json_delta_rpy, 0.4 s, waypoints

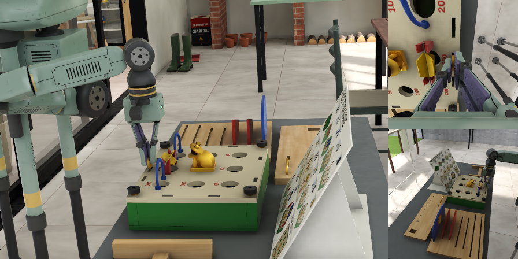R 470 -240 113, 1 0 -100, -100 0 -1, 4. Base. Camera 876 -1640 611, -20 94 -29, 98 18 -7

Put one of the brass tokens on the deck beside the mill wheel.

{"arm": {"position": {"x": -0.4, "y": 0.1, "z": -14.8}, "rotation": {"roll": 0.0, "pitch": -0.1, "yaw": 0.0}, "grip": 0.00}, "base": {"forward": -0.6, "left": 0.0, "turn_left": 0.0}}
